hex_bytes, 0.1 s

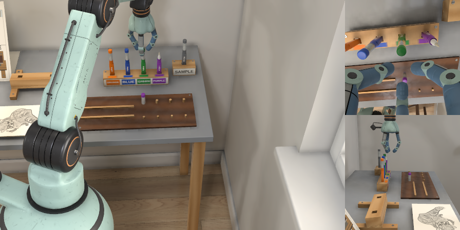R -95 1037 1394, -1 100 0, 85 1 -53, 27, tips 0 -22 147, 19 11 147, -19 10 147. Base. Camera 2015, 1 70 71, 100 -1 0

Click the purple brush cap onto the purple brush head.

6EE8BC80080A81383BCED800800800800800800800800800800800800
